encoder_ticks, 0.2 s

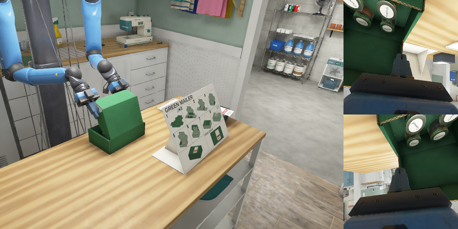R joints -30 -9 111 -26 -58 35, 513 -59 166, 77 2 -63, -1 100 2, 2. L joints -22 -15 116 -28 -58 38, 495 141 166, 76 11 -63, -16 99 -2, 2. Torso joints 818. Base. Camera 1361 -560 711, -56 67 -48, 74 67 8
1701,1950,3309,1749,1386,2451,2,1794,1882,3368,1732,1386,2476,2,818,0,0,2048

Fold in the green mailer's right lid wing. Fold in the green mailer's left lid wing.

1659,1888,3254,1559,1548,2659,0,1738,1823,3303,1517,1535,2716,0,818,0,0,2048
